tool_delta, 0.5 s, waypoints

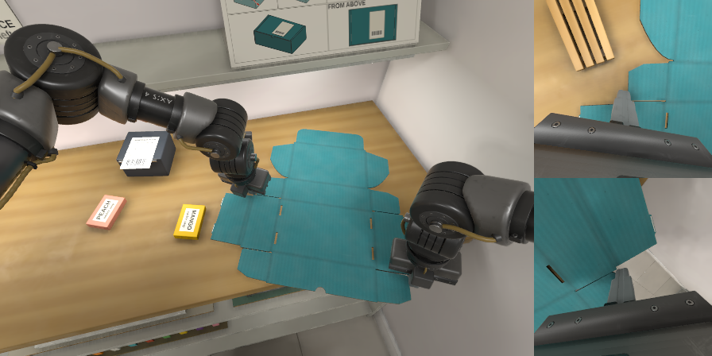R 301 601 192, 20 98 -7, 91 -22 -36, 0. L -49 596 431, 12 95 29, 93 0 -37, 0. Base. Camera 1471, -1 79 62, 100 2 0

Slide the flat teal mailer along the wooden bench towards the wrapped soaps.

R471482481502498502539 L503510489499496502540 B500500500
